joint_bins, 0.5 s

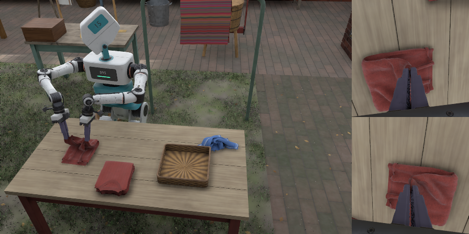R joints 101 18 -99 70 -83 73 136, 611 -60 905, 23 16 -96, -97 -8 -24, 4. L joints 89 21 -79 77 78 -87 -27, 597 76 905, 26 -10 -96, 96 16 24, 4. Torso joints 278. Base. Camera 1780 1004 2106, -76 -23 -60, -27 96 -3

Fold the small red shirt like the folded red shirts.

109 105 124 80 121 112 115 11 115 114 122 90 112 150 119 0 128 128 128 128
